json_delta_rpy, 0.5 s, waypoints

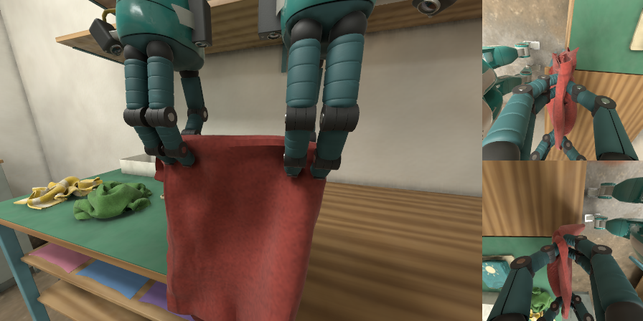R 356 15 250, 5 0 -100, -100 -4 -5, 0, tips 0 -8 144, 12 8 147, -12 9 147. L 352 149 251, 5 1 -100, 100 5 5, 3, tips 0 11 145, 12 -9 147, -12 -9 147. Base. Head 18 14. Camera 197 28 285, 92 29 -25, 30 -95 0

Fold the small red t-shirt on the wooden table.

{"right": {"position": {"x": 0.0, "y": -0.4, "z": 0.1}, "thumb": {"thumb_x": 0.0, "thumb_y": 23.7, "thumb_z": -14.2}, "index": {"index_x": 0.0, "index_y": -23.2, "index_z": -12.1}, "middle": {"middle_x": 0.0, "middle_y": -20.5, "middle_z": -11.4}}, "left": {"position": {"x": 0.0, "y": -0.4, "z": 0.2}, "grip": 0.00, "thumb": {"thumb_x": 0.0, "thumb_y": -25.8, "thumb_z": -14.9}, "index": {"index_x": 0.0, "index_y": 22.7, "index_z": -12.0}, "middle": {"middle_x": 0.0, "middle_y": 23.5, "middle_z": -12.6}}, "base": {"forward": 0.0, "left": -72.3, "turn_left": 0.0}}
